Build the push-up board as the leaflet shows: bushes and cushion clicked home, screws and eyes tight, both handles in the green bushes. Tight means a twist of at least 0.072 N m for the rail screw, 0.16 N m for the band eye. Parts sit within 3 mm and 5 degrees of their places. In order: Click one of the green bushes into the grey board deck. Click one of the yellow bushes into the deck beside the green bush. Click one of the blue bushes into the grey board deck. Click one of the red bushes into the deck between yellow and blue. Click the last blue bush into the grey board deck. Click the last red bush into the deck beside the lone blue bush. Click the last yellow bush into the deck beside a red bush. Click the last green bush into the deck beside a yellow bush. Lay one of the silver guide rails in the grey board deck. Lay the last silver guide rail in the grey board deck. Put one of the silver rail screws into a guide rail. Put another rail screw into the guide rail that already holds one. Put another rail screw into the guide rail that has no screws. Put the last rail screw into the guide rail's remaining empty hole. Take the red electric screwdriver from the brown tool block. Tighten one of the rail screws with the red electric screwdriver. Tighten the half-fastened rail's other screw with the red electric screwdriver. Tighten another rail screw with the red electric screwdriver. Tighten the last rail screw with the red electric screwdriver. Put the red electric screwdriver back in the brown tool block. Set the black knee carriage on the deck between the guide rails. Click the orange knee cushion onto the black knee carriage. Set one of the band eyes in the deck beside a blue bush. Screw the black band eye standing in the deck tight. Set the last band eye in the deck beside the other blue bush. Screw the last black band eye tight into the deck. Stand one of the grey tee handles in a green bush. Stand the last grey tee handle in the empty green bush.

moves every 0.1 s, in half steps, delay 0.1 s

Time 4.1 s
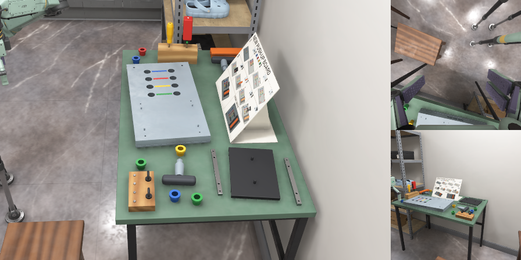C540 R346735588500600500455500590120e377700669

hold
R500494500
R500480500e500482500
R500466500e500466500
R500464500e501460502
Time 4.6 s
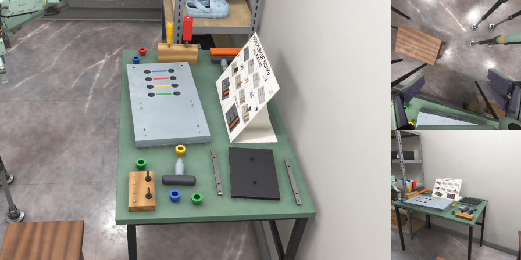C540 R346732588500600500455500590120e377699669

R500476500e501472502
hold
hold
hold
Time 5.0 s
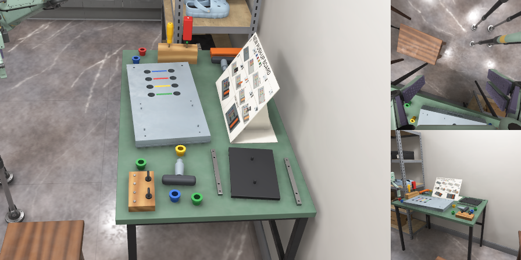C540 R346728588500600500455500590120e377693669

hold
hold
B502499500
B508496498
B518490495
